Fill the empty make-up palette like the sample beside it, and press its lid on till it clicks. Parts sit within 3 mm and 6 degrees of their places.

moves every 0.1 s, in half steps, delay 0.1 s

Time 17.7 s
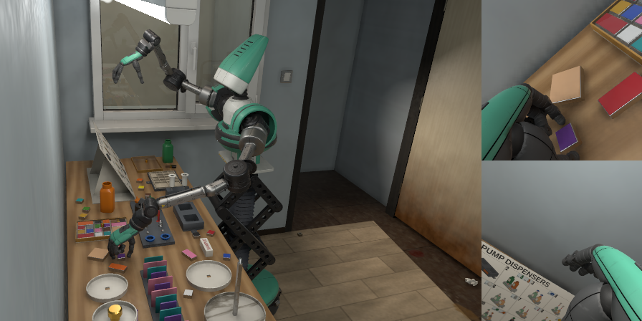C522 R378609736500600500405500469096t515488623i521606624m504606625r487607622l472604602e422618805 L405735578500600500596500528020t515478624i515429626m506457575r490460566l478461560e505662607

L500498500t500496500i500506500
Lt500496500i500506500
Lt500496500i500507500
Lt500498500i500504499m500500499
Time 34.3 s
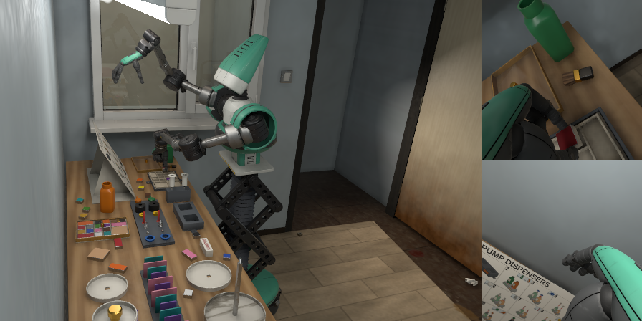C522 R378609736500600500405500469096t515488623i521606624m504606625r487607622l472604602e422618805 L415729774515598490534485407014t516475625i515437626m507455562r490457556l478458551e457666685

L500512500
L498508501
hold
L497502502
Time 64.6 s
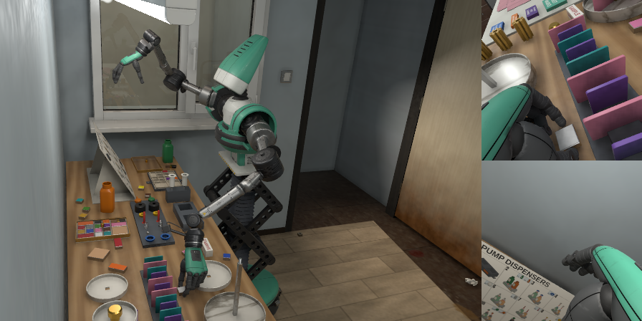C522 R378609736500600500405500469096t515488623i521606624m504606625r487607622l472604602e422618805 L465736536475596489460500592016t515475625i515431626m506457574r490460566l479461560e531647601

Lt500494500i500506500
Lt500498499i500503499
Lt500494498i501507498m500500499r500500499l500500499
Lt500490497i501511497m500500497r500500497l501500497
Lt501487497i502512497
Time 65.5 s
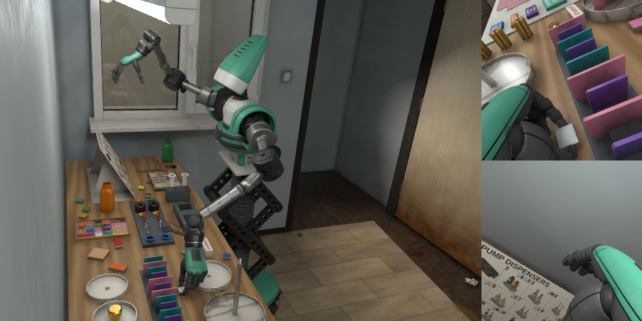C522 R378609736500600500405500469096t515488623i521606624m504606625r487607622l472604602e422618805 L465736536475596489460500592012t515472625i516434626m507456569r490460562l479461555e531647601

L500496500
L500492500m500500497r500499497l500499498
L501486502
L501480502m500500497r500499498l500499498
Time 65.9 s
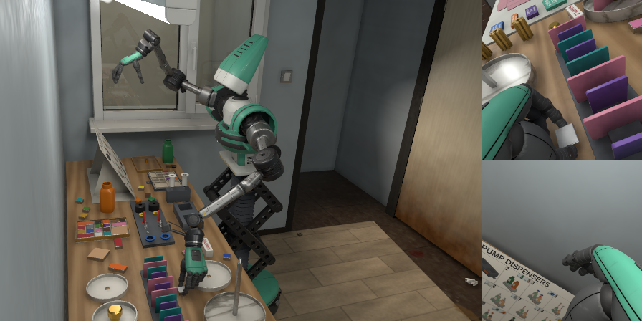C522 R378609736500600500405500469096t515488623i521606624m504606625r487607622l472604602e422618805 L465735536475596489460500592012t515472625i516434626m507456566r490460559l479460553e532646601

L503472505
L505468511500502500500
L506468520500504500500m500499499r500499499l500499499
L508468526500506500500
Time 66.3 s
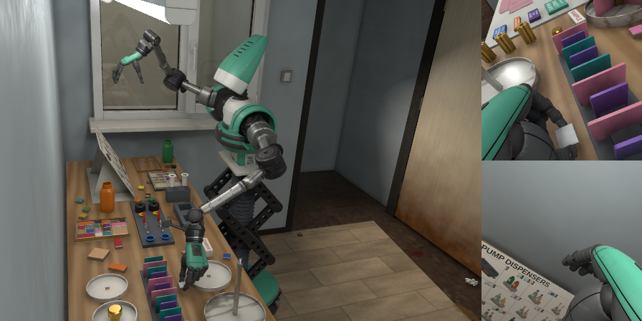C522 R378609736500600500405500469096t515488623i521606624m504606625r487607622l472604602e422618805 L466729538475596489461500592012t515472625i516434626m507456564r490459557l478459552e536643601

L506470537501508502500
L499470549503512501500t502488497r500499499
L487472574503516501500
L473472600501522502500
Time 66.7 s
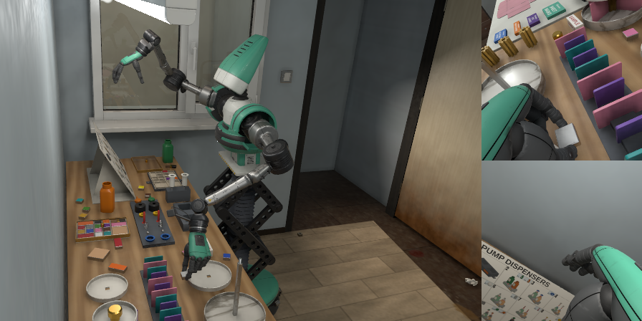C522 R378609736500600500405500469096t515488623i521606624m504606625r487607622l472604602e422618805 L466723546474596491467500594012t515472625i516434626m507455563r490458556l478459551e542638603

L463476621502526503500
L457478630502528503500
L454480632504530502500
L451480634504530502500
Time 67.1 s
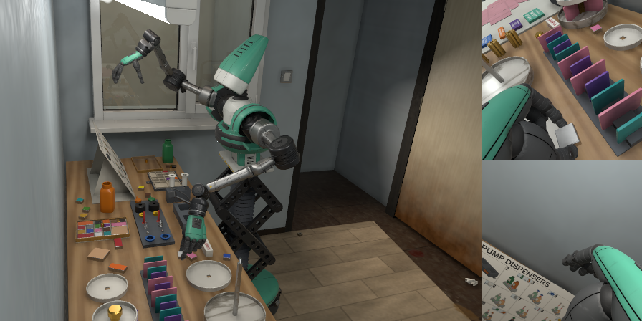C522 R378609736500600500405500469096t515488623i521606624m504606625r487607622l472604602e422618805 L459719570471596496484499599012t516472625i516434626m507455563r490458556l478459551e545634603

L449482633504530502500
L449484636504530502500
L449484633504530502500
L449484633505530504500
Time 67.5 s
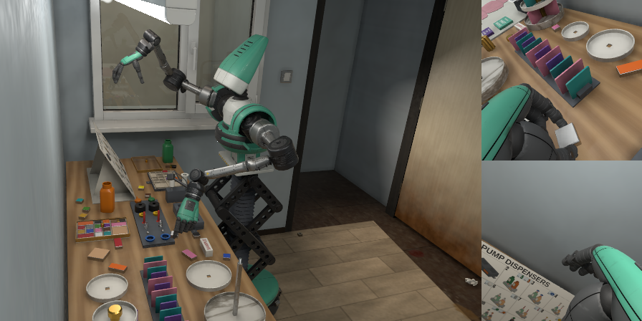C522 R378609736500600500405500469096t515488623i521606624m504606625r487607622l472604602e422618805 L449715597470595504504497600012t516472625i516434626m507455563r490458556l478459551e541638602

L449484633504530502500
L451486634504530502500e438538491
L449486633504530502500e425540495
L449488633504530502500
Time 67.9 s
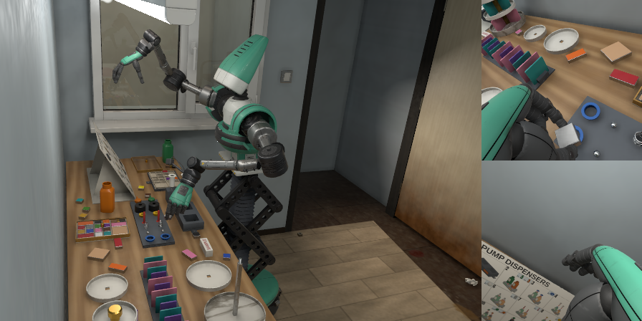C522 R378609736499600500405500469096t515488623i521606624m504606625r487607622l472604602e422618805 L439712624470595513524495597012t516472625i516434626m507455563r490458556l478459551e529645601

L452490633504530499500
L452490633506530501500
L449490633506530501500
L449492633504530502500e393546534
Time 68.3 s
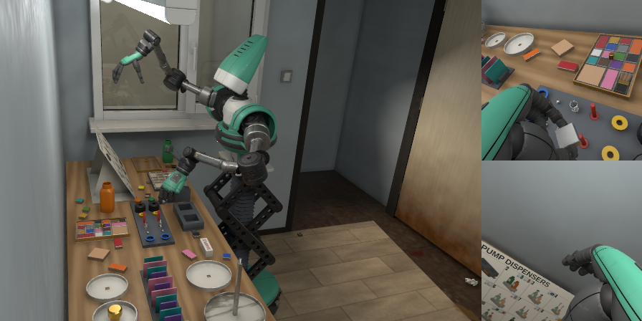C522 R378609736500600500405500469096t515488623i521606624m504606625r487607622l472604602e422618805 L430710651473594521544492590012t516472625i516434626m507455563r490458556l478459551e511656604

L448492634503530501500e389540543
L449492633503530501500e393534553
L451494634504530499500e399530561
L453500635506528501500e403526567
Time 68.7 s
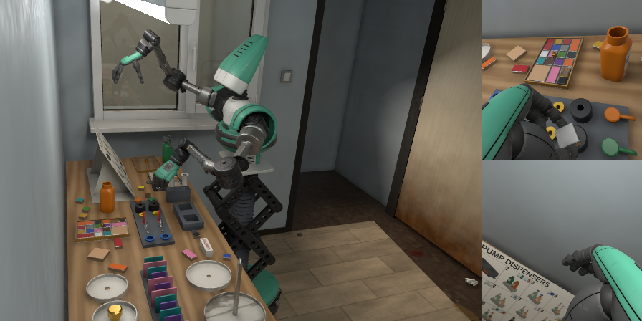C522 R378609736499600500405500469096t515488623i521606624m504606625r487607622l472604602e422618805 L420709678478593528561491579012t516472625i516434626m507455563r490458556l478459551e489663614

L459506636506528501500e412526576
L464514637504530502500e422526581
L472522637504530502500e432524585
L477530638504530502500e441524588
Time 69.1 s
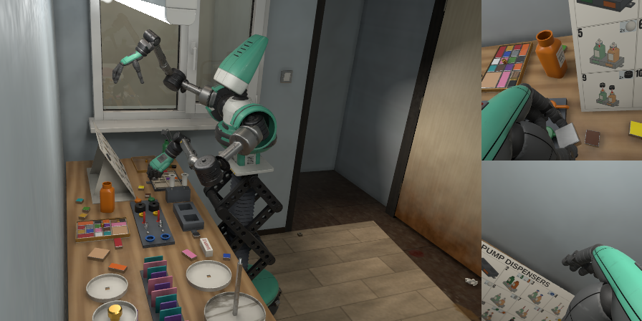C522 R378609736500600500405500469096t515488623i521606624m504606625r487607622l472604602e422618805 L412711706485593534576489564012t516472625i516434626m507455563r490458556l478459551e473668630

L481534636504528502500e449522589
L481538636506528501500e457520594
L483540629506526501500e466518590
L485538614504522502500e475516582
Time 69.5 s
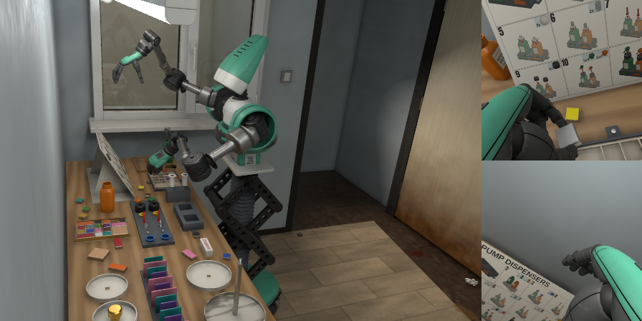C522 R378609736500600500405500469096t515488623i521606624m504606625r487607622l472604602e422618805 L409718734492592539587487548012t516472625i516434626m507455563r490458556l478459551e464672649

L489536587504518502500e486514565
L491534559504512502500e494512545
L496528534503508501500
L498524516
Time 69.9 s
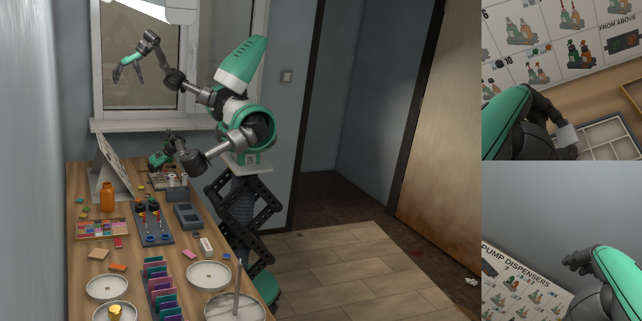C522 R378609736500600500405500469096t515488623i521606624m504606625r487607622l472604602e422618805 L407725751495591542592487538012t516472625i516434626m507455563r490458556l478459551e461674660

L498516504
hold
hold
hold
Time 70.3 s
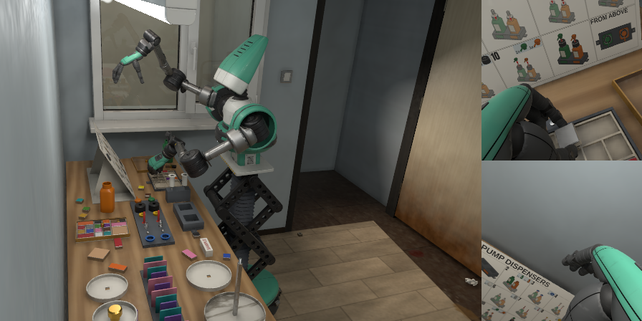C522 R378609736500600500405500469096t515488623i521606624m504606625r487607622l472604602e422618805 L407727752496591542592487537012t516472625i516434626m507455563r490458556l478459551e462675661

L501502497501504502500
L498504497500506500500
L497510495500506500500
L498514497
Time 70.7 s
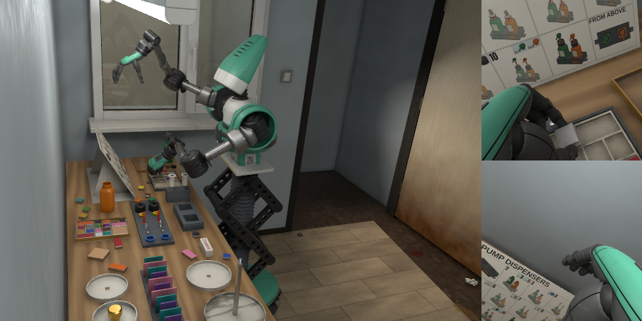C522 R378609736500600500405500469096t515488623i521606624m504606625r487607622l472604602e422618805 L406728752497591542593487534012t516472625i516434626m507455563r490458556l478459551e462675660

L501516497
L500512500
L500508500
hold
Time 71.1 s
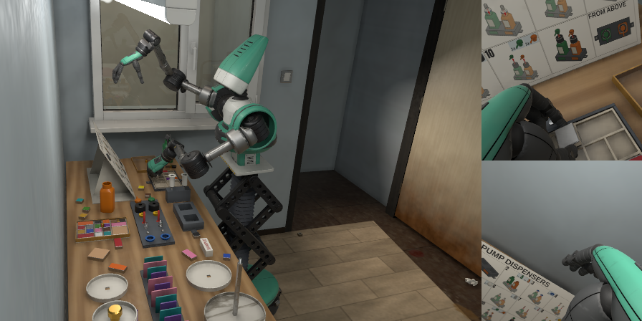C522 R378609736500600500405500469096t515488623i521606624m504606625r487607622l472604602e422618805 L406731751497591542593487533012t516472625i516434626m507455563r490458556l478459551e463676660

L499502496
L497500492
L498500494498500504500
L502500499497498509500
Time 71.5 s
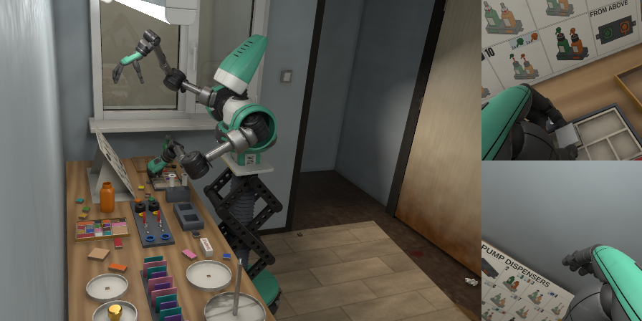C522 R378609736500600500405500469096t515488623i521606624m504606625r487607622l472604602e422618805 L406731750496591542594488533012t516473625i516435626m507455563r490458556l478459551e463676659

L504502502495498513500t499488497r499499500
L505502504496498515500
L505500504495500511500
hold
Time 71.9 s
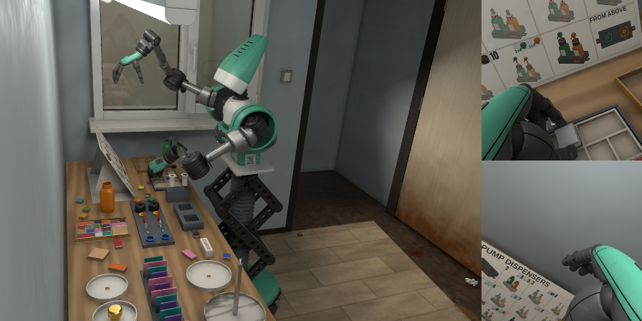C522 R378609736500600500405500469096t515488623i521606624m504606625r487607622l472604602e422618805 L406732751488591539594497535012t515472625i516434626m507455563r490457556l478459551e463677660

hold
hold
L500500500t501494499i501506499
L500502500t499500500i500501500
Lt500501500i500499500
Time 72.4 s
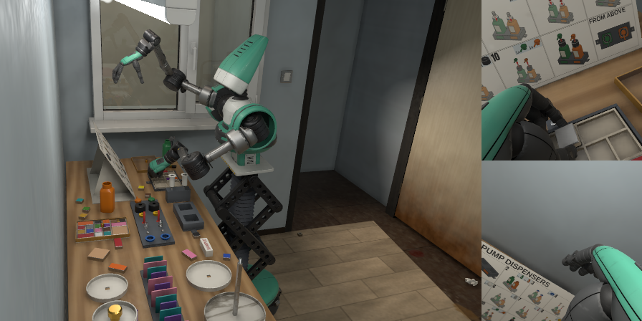C522 R378609736500600500405500469096t515488623i521606624m504606625r487607622l472604602e422618805 L406732751488592538594498535013t515473625i516434626m507455563r489457556l478459551e463677661

Lt500502500i500499500
L500498500t500502500i500498500
L501494497t500502500i500497500
L500482493t500507500i500492500m500501504r500502503l500500502e495488489
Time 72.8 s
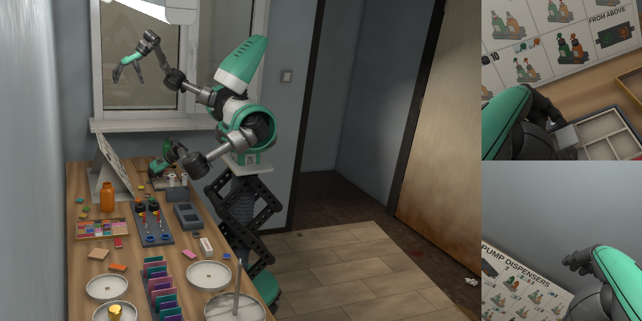C522 R378609736500600500405500469096t515488623i521606624m504606625r487607622l472604602e422618805 L406732751488592538594498534017t515475625i515431626m507455563r489457556l478459551e463677660

L500472483t501510500i500490500m500500506r501503504l500501503e494482480
L499468460493504497500i500492499m500500506r500502506l501502506e493474464
L499468438484510494500m500500506
L497470413476514492500m500501505r500500503l500500503
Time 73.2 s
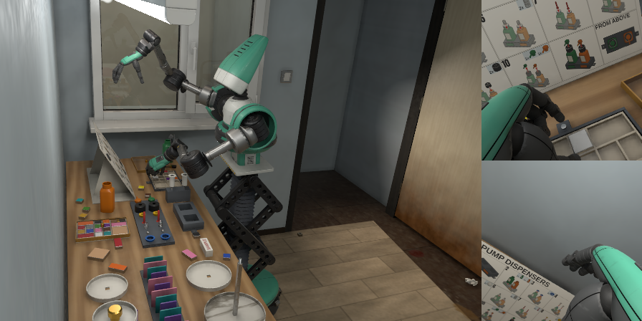C522 R378610736500600500405500469096t515488623i521606624m504606625r487607622l472604602e422618805 L406726743490593534595498532031t515485625i515422625m507456570r490460562l479461556e462672654

L498474400471516493500r500500502l500500502
L500482392468516492500m500500502r500500502e506452433
L499484395469516494500r500500502e508450437
L499486402472514495500r500500502l501500501
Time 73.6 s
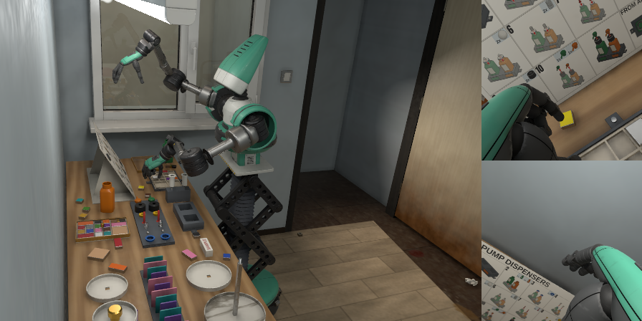C522 R378609736500600500405500469096t515488623i521606624m504606625r487607622l472604602e422618805 L406722722497599515598500522031t516485625i515421625m507457574r490460565l478461558e463663641

L499490416475512495500
L501492437481510496500l500500501
L500494454486508497500
L500496471492504498500
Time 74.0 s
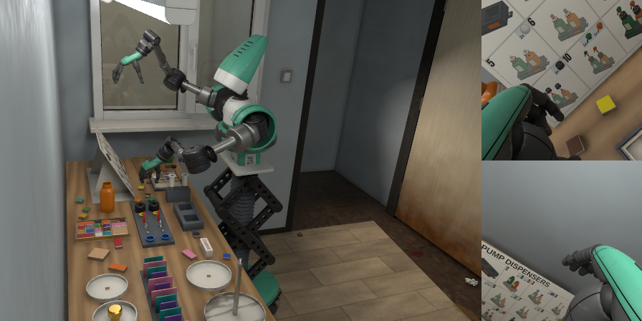C522 R378609736500600500405500469096t515488623i521606624m504606625r487607622l472604602e422618805 L406720708500600502599500515031t516485625i515421625m507456574r490460566l478461559e466658633

L500498483
hold
L499498496
hold
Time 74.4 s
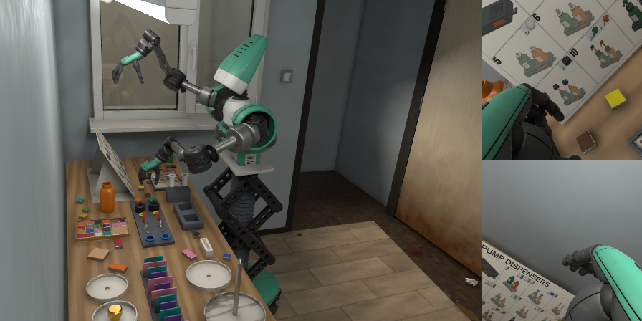C522 R378609736500600500405500469096t515488623i521606624m504606625r487607622l472604602e422618805 L406720706500600500599500514031t516485625i515421625m507456574r490460566l478461559e466658632

L500500500
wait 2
L500510500
L499524503e499506506
L499538503500496500500e498512511
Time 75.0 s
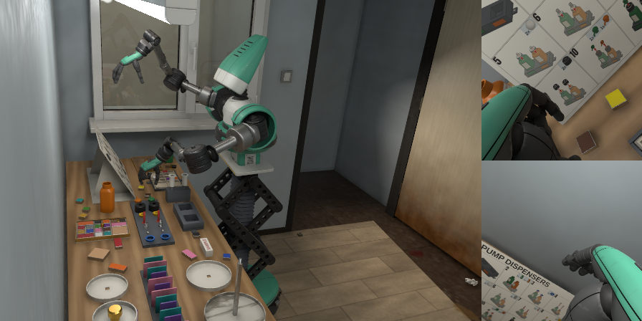C522 R378609736500600500405500469096t515488623i521606624m504606625r487607622l472604602e422618805 L406721706500600500599500514031t516485625i515421625m507456574r490460566l478461559e466659632

L499544503500494500500e499518513
L499538503e499518510
L499524503
hold
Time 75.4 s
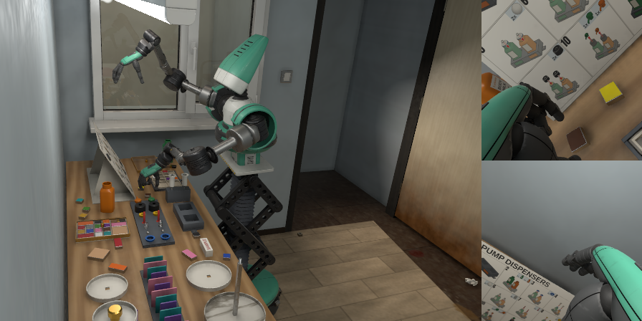C522 R378610736500600500405500469096t515488623i521606624m504606625r487607622l472604602e422618805 L405729706500600500599500517031t516485625i515421625m507456574r490460566l478461559e466662635

hold
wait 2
L500500500
L500508500t500495499i500505500
L499518498
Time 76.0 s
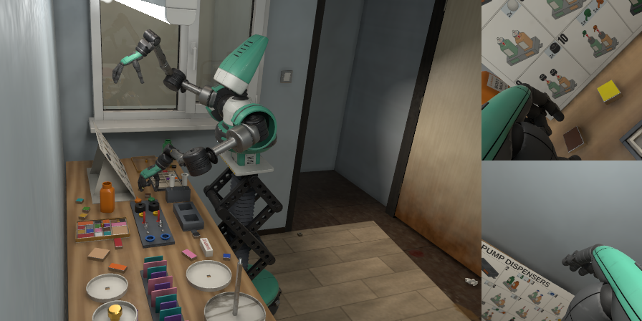C522 R378609736500600500405500469096t515488623i521606624m504606625r487607622l472604602e422618805 L405730706500600500599500517031t516485625i515421625m507456574r490460566l478461559e466662635

L499526498501498502500t500495500
L499526498t499496500i499504500
L500520500i499504500
L500510500t500496500i500504500
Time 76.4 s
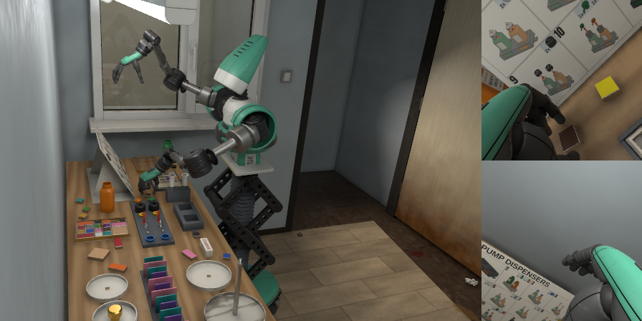C522 R378609736500600500405500469096t515488623i521606624m504606625r487607622l472604602e422618805 L405735706500600500598500518022t515479624i515427625m507456574r490460566l478461559e467665635

Lt500496500i500504500
Lt500496500i500504500
L500500500t500496500i500504500
Lt500496500i500504500
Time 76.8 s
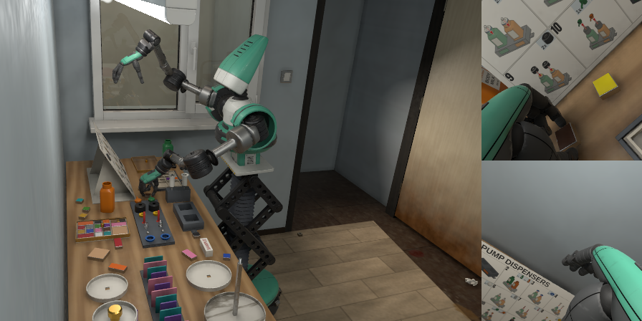C522 R378609736500600500405500469096t515488623i521606624m504606625r487607622l472604602e422618805 L405736706500600500598500518016t515475624i515432625m507456574r490460566l478461559e467665636

Lt500496500i500505500
Lt500498500i500502500
Lt500494498i501506498m500500499r500500499l501500499
Lt501490497i502510497m500500497r500500497l501500497
Lt501489497i502511497
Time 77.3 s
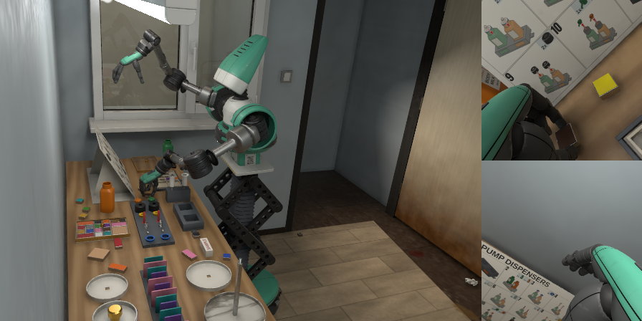C522 R378609736500600500405500469096t515488623i521606624m504606625r487607622l472604602e422618805 L405736706499600500598500518013t515473624i515434625m507456573r490460565l479461559e467665636

Lm500500497r500500497
Lm500500497r500500497l501500498
L500496500m500500497l501499498
L501482504500502500500m500500497r500500497l500499498
